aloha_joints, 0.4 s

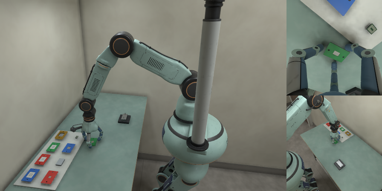R joints -17 52 99 -4 25 91, 471 153 16, -1 0 -100, 34 -94 0, 64, tips 0 -40 146, 35 20 146, -34 20 147. Torso joints 307. Base. Camera -17 833 739, 25 -85 -46, -95 -31 5
[-0.299, 0.903, 1.726, -0.065, 0.431, 1.584, 0.45, 0.000, -0.040, 0.146, 0.035, 0.020, 0.146, -0.034, 0.020, 0.147, 0.307, 0.000, 0.000, 0.000]

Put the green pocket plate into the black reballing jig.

[-0.298, 0.908, 1.724, -0.066, 0.426, 1.583, 0.30, 0.000, -0.029, 0.146, 0.025, 0.014, 0.146, -0.023, 0.014, 0.147, 0.307, 0.000, 0.000, 0.000]
